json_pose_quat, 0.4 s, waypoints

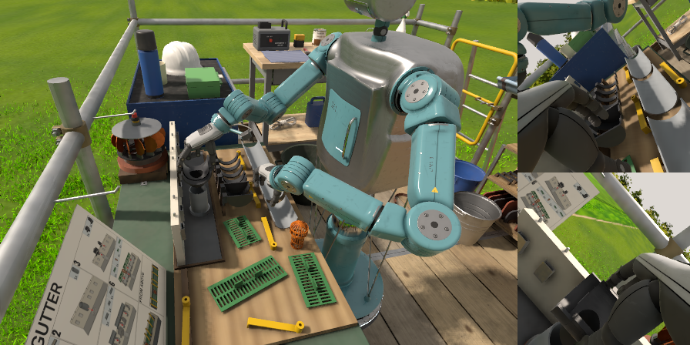R 593 12 951, 21 0 -98, 97 16 20, 57, tips 16 -2 125, 16 96 126, 6 45 63. L 400 117 904, 6 -25 -97, -23 94 -26, 63, tips 15 -7 125, 21 -86 125, 4 -86 125. Base. Camera 616 786 1456, -22 -79 -57, -97 25 4
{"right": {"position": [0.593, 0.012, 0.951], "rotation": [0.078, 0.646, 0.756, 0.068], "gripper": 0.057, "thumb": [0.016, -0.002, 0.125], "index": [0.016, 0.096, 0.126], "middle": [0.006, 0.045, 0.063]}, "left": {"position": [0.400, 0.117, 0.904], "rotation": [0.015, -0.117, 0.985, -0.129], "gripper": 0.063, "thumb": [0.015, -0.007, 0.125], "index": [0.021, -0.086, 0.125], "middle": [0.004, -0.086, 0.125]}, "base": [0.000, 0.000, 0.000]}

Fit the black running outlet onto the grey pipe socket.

{"right": {"position": [0.592, 0.011, 0.940], "gripper": 0.042, "thumb": [0.016, 0.017, 0.127], "index": [0.016, 0.075, 0.127], "middle": [0.006, 0.045, 0.062]}, "left": {"gripper": 0.064}}
